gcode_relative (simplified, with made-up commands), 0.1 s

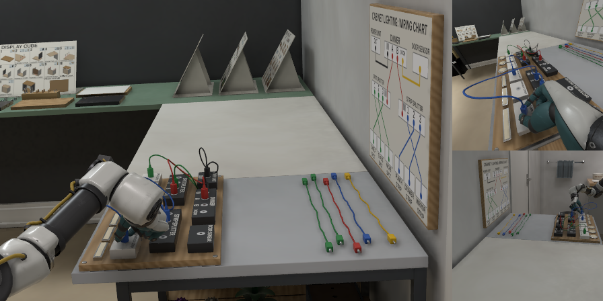R 420 -198 875, -12 67 -73, 98 19 2, 8, tips 17 31 124, 15 64 125, 7 45 64, -10 42 57, -22 41 52. Base. Camera -284 -1242 1363, 67 70 -25, 71 -70 -6

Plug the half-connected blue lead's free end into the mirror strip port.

G91 G1 X-0.2 Y-0.4 Z1.4 A0.0 B0.0 C0.0 S11.8
M100 (middle) 0.0 -0.6 2.5
M100 (ring) 0.0 0.3 1.4
